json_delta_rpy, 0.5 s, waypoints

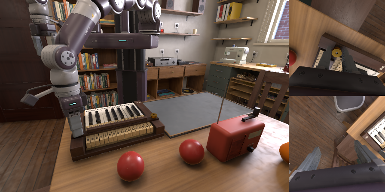R 347 -221 296, 0 0 -100, 0 100 0, 94. L 571 83 82, 0 2 -100, -59 -81 -1, 32. Base. Camera 861 391 341, -90 -25 -36, -27 96 1

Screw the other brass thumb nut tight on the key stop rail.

{"right": {"position": {"x": 0.1, "y": -0.3, "z": -0.1}, "rotation": {"roll": 0.0, "pitch": -0.1, "yaw": 0.0}}, "left": {"position": {"x": 0.4, "y": 0.1, "z": -0.4}, "rotation": {"roll": -0.1, "pitch": 0.1, "yaw": -0.2}, "grip": 0.24}, "base": {"forward": 0.2, "left": 0.2, "turn_left": -0.1}}
